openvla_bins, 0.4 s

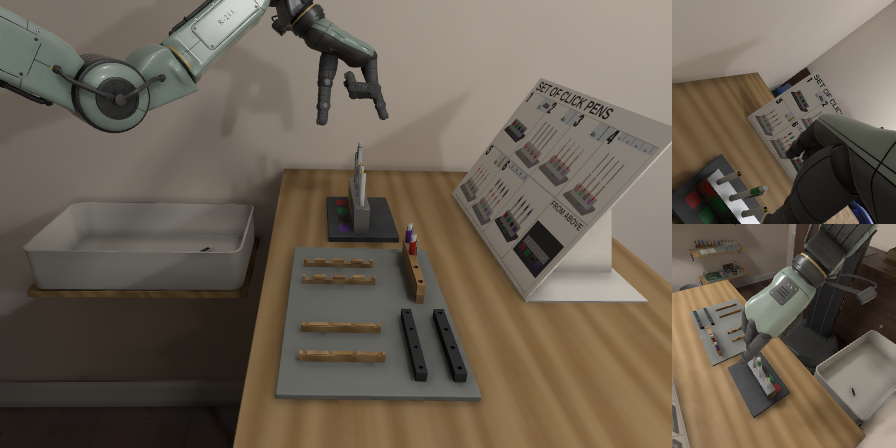R 30 -208 887, 9 98 19, 98 -12 18, 67, tips 19 -1 150, 19 116 151, 8 52 90, -14 49 79. Camera 1225, 3 -90 -43

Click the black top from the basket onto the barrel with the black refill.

128 128 128 128 128 128 181 128 127 127 128 129 128 128 128 128 128 128 128
